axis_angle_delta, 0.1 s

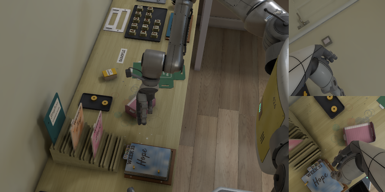R 494 -127 100, -14 80 -58, 26 -54 -80, 12, tips 16 37 134, 26 65 135, 7 64 135, -11 43 72. L 485 331 371, 79 -60 12, -61 -79 -2, 104, tips 9 10 133, 25 -112 135, 6 -113 135, -11 -113 131. Base. Camera 360 665 1176, 10 -64 -76, -98 -17 1

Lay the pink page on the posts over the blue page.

right position: 2.0 -0.1 0.8; rotation: 0.26 -0.94 0.21 9.7; gripper: 1.1; thumb: 0.0 0.1 -0.1; index: 0.0 0.0 0.0; middle: 0.0 0.0 0.0; ring: 0.0 0.0 0.0
left position: 0.1 0.0 0.0; thumb: 0.0 0.0 0.0
base: 0.0 0.0 0.0
